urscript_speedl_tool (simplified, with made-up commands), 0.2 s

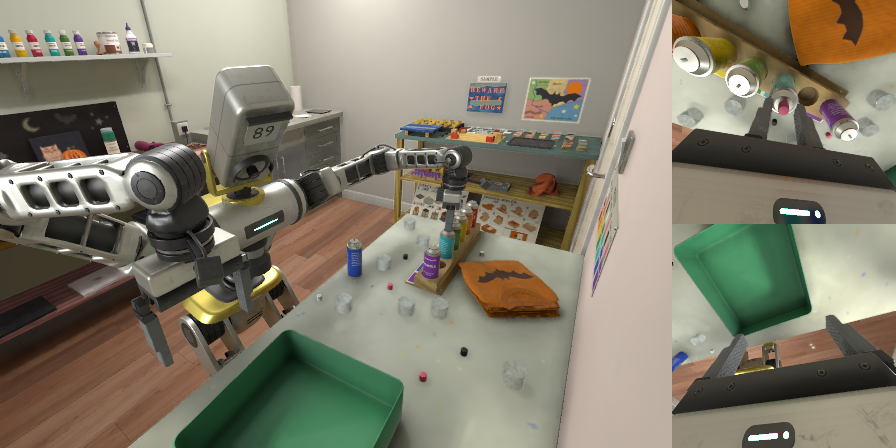R -183 320 344, 0 100 0, -64 0 -77, 110. L 327 484 930, 0 100 0, -36 0 -93, 31. Base. Camera 632, -2 45 89, 100 4 0

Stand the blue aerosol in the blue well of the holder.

right: speedl(in_tool([0.000, 0.000, 0.000, 0.00, 0.00, 0.00]), a=5)
right: rq_move(0)
left: speedl(in_tool([-0.003, 0.001, -0.110, 0.01, 0.02, 0.00]), a=5)
left: rq_move(184)
set_base([0.000, 0.000, 0.00])
